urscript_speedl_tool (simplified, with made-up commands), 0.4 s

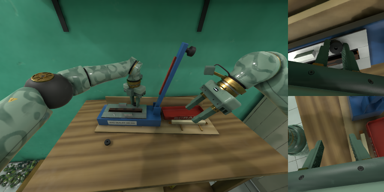R 179 250 258, -58 81 3, 4 -1 100, 55. L -50 346 431, 0 100 0, 83 0 -55, 26. Base. Head 1 34. Camera 435, 0 56 83, 100 0 0

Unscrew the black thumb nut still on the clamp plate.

right: speedl(in_tool([0.000, 0.000, 0.000, 0.00, 0.00, 0.00]), a=5)
right: rq_move(127)
left: speedl(in_tool([0.001, -0.001, 0.000, 0.00, -0.01, -2.09]), a=5)
left: rq_move(254)
set_base([0.000, 0.000, 0.000])
set_head([0.00, 0.00])
